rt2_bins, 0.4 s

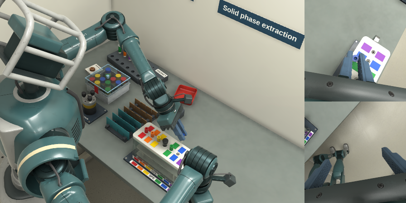R 381 -380 276, 0 0 -100, 0 -100 0, 110. L 495 -58 199, 42 -35 -84, -63 -78 1, 13. Base. Camera 59 -855 1188, 27 68 -68, 95 -32 6

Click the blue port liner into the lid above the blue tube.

0 128 128 128 128 128 128 0 111 106 123 128 128 125 255 128 128 128
